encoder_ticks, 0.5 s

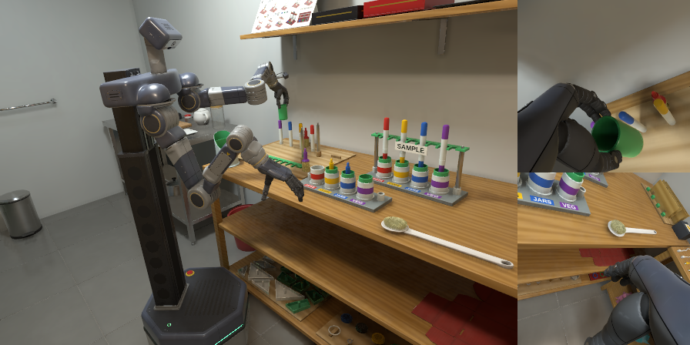R joints 12 27 15 109 9 -101 -22, 481 -320 130, 0 0 -100, 100 0 0, 96, tips 15 -12 123, 21 106 124, 4 106 125, -13 107 122, -28 104 102. L joints -1 94 76 80 -78 -69 -21, 488 565 268, 1 0 -100, -51 -86 0, 43, tips 15 -16 124, 23 -74 125, 6 -75 125, -10 -43 56, -22 -42 51. Torso joints 569. Base. Camera 520 -1315 602, -10 93 -36, 99 7 -9
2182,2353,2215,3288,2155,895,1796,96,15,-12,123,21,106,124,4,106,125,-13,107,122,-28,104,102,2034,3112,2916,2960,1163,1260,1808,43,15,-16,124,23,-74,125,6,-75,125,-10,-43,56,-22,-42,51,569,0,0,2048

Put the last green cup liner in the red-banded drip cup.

2182,2347,2214,3287,2157,902,1795,96,15,-12,123,21,106,124,4,106,125,-13,107,122,-28,104,102,1789,3074,2901,3185,1188,1229,1733,28,16,-34,121,22,-65,124,6,-65,123,-10,-42,56,-21,-42,51,573,0,0,2048
